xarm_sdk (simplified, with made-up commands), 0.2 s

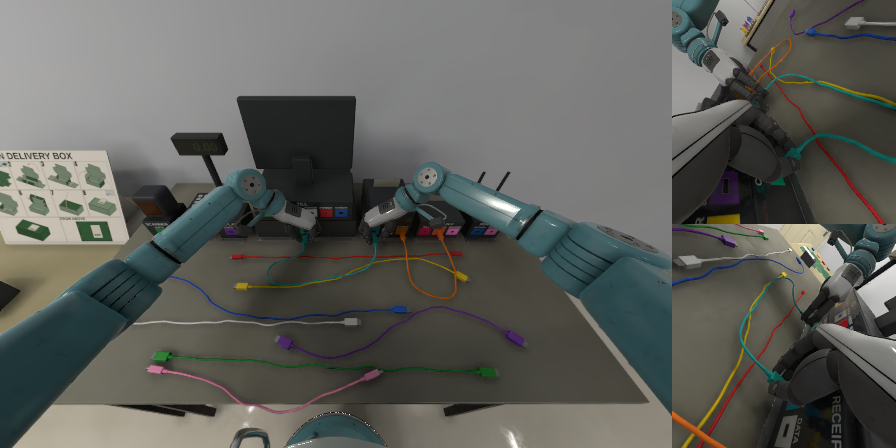R 555 -110 39, 4 0 -100, 0 100 0, 9, tips 15 35 124, 21 59 125, 4 59 125. L 556 88 40, 15 0 -99, 0 100 0, 9, tips 15 -35 124, 21 -59 126, 5 -59 126. Base. Head 0 46. Camera 148 0 518, 70 0 -72, 0 -100 0
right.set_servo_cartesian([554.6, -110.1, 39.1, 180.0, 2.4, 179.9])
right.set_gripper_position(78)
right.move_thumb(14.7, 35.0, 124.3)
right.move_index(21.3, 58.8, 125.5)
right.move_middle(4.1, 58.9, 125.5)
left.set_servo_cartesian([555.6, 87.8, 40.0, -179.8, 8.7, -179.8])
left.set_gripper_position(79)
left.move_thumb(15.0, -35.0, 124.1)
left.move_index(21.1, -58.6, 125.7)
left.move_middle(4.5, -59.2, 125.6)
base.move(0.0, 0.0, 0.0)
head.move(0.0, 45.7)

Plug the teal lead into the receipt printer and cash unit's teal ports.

right.set_servo_cartesian([557.6, -110.3, 40.1, 180.5, 2.4, 180.4])
right.set_gripper_position(0)
right.move_thumb(16.8, 54.3, 117.4)
right.move_index(20.3, 46.0, 120.8)
right.move_middle(4.4, 51.8, 122.7)
left.set_servo_cartesian([557.9, 87.8, 40.0, -179.8, 9.7, -179.8])
left.set_gripper_position(0)
left.move_thumb(17.0, -54.4, 116.7)
left.move_index(20.3, -46.4, 121.2)
left.move_middle(4.8, -51.3, 122.5)
